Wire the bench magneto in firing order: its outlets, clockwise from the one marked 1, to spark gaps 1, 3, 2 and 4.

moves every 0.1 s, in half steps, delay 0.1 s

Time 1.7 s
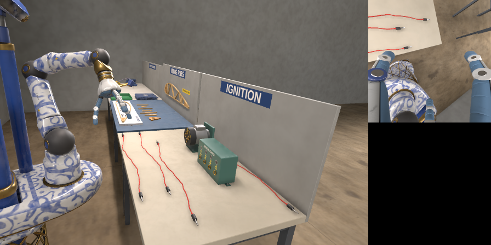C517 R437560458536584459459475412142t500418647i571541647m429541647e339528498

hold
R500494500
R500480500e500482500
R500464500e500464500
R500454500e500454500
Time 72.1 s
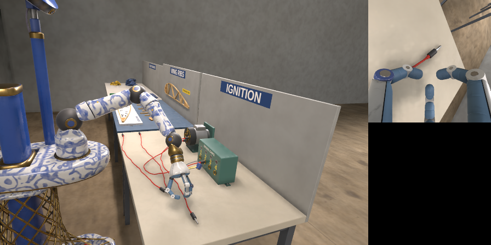C517 R511640443524576440433468433030t500477633i519511632m480511633e445553529

R528522459498500500500
R536532449
R535534451498498498500
R528530461
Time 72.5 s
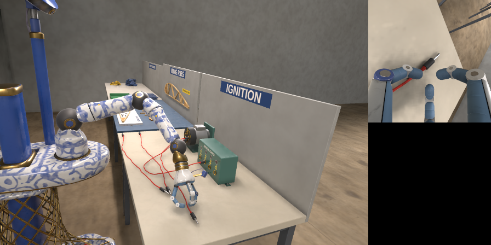C517 R518645433524576439433467433030t500477633i519511632m480511633e451561521

R519526472
R510520483
R505514492
hold
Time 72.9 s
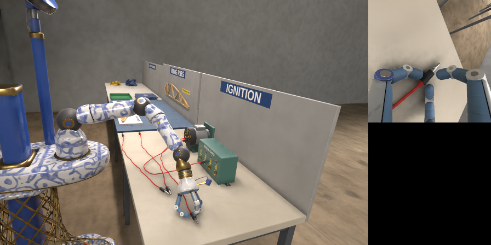C517 R521649429525575439433468433029t500478632i519511632m480511633e453565516

hold
hold
R500508498t500504501i496497500m504497499
Rm504497500
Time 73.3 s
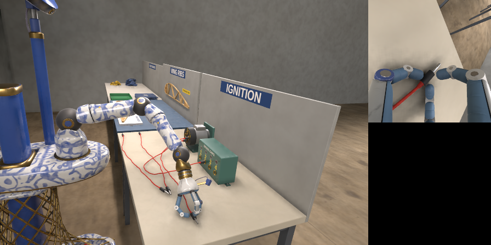C517 R521649429525575440434468432027t500479632i518511632m481511633e453564516

R500508498t500504501m504497500
R498508498500498502500t500503501i496498500m504497500
R498508498t500503501i496498501m504497500
R498508498t500499500i500500501m500499500
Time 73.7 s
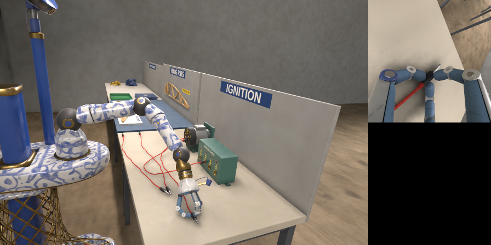C517 R521650429526576440434469432016t500484633i514508633m486509633e454564515

Rt500501498i497498497m503497497
R498504498t500504496i494496494m507495494
R498492500t500506496i491495493m509493493
R500474504498498502500i494497496
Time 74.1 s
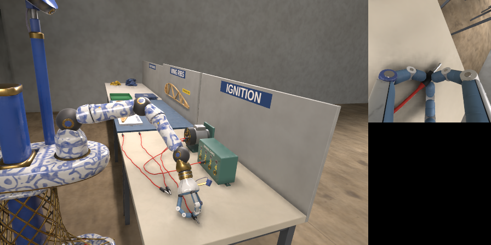C517 R521649429526576440434468432012t500484631i509505628m488509632e453564515

R502452518498494502500t500507497i498499500m507493495
R504442535498488502500t500506498i501501503m506493496
R503452549500478500500t500506497i502501503
R500472556500468500500
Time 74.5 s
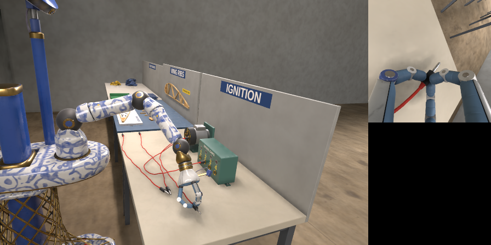C517 R522639436531575442441467426011t500484633i508505629m488509633e449554519

R496484558500464500500t500506496i500500501m506491494
R496490560500464500500t500507495i498499500m507491493
R496496558500464500500i497498499m508490492
R496498556500464500500t500508494i497498498m508489491
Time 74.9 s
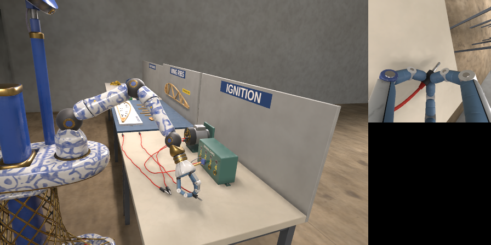C517 R522637449546575452464466413012t500484633i509505630m488509633e443540517

R494498556502464500500
R492498557502464500500
R492498557502464500500i498499500
R494500558502462500500
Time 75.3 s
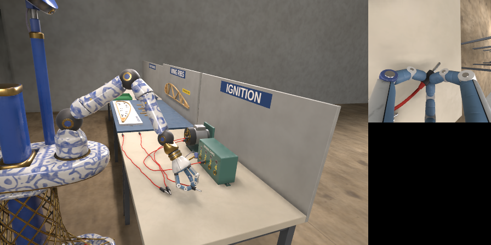C517 R520637461557575465488466407011t500484633i508504628m488509633e439529509

R494500558502462498500
R492500557502464498500i499500501m508488491
R492498557502464500500
R492498557502464500500
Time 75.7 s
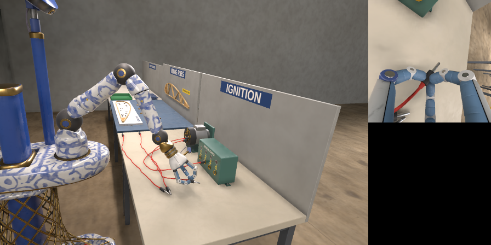C517 R519636474565574482514466407011t500484633i508504629m488509633e435524499

R494500556502462500500
R496502556504464500500i500501502m508487491
R500502556504464500500
R504502557502462498500e502506458
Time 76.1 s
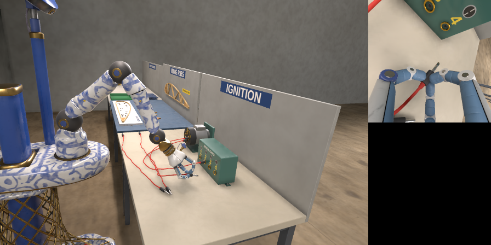C517 R519636487567574501538466414011t500484633i508505630m487508633e434522490

R512504556502462498500
R518506556502464500500
R532508556502470500500
R545510553502476498500
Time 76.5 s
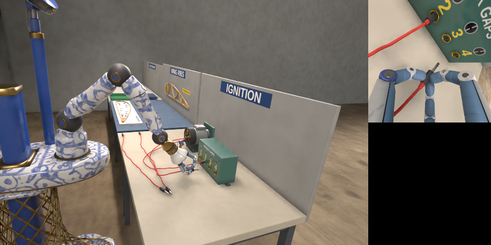C517 R523637500566573518559465427012t500484633i508505630m487508633e436526482

R546512539502486500500t500509493i500499500
R540510524
R521504510
R506502505t500508494i502500501m507490492
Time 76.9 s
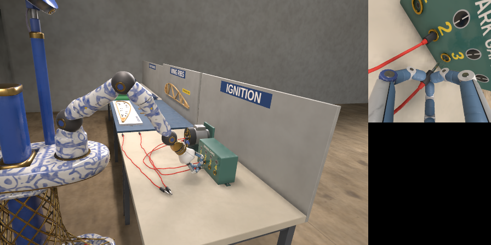C517 R531639506564574522563466431012t500484632i509505630m487508633e441532480

Rt500507495i503501502m506492494
hold
Rt500508495i501501501
hold
